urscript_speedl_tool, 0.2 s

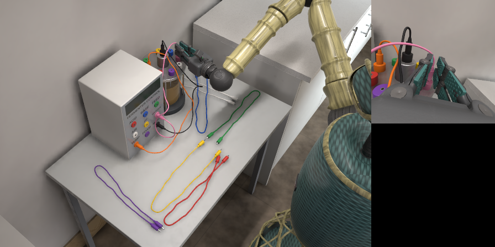R 0 1007 1239, -66 0 75, 75 0 66, 12. Base. Camera 1283, 1 76 65, 100 -2 0

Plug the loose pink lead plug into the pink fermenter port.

speedl(in_tool([-0.020, 0.000, -0.001, 0.00, 0.00, 0.00]), a=5)
rq_move(254)
set_base([0.000, 0.000, 0.00])
